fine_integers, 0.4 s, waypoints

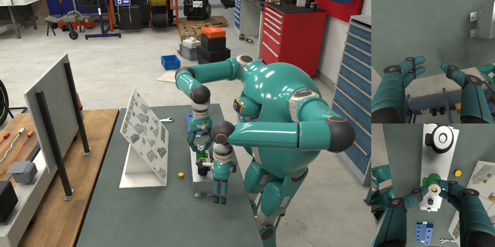R 390 97 134, -1 0 -100, 100 -10 -1, 18, tips 0 -18 144, 12 17 146, -12 18 146. L 426 376 134, 0 0 -100, -55 -83 0, 31, tips 0 24 145, 12 -24 147, -12 -24 146. Base. Camera 755 1065 830, -26 -83 -49, -95 32 -4
38983,9658,13428,-23210,-21099,47,1832,0,-1755,14439,1152,1747,14577,-1152,1826,14578,42600,37550,13392,30072,-9072,-19,3093,0,2402,14517,1151,-2389,14675,-1152,-2412,14648,0,0,0

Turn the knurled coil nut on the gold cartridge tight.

39018,9725,13436,-30264,-8318,142,413,0,-747,14036,1152,950,14277,-1151,923,14278,42588,37546,13376,30071,-9071,-23,3157,0,2382,14514,1152,-2371,14677,-1152,-2457,14644,-4,32,4
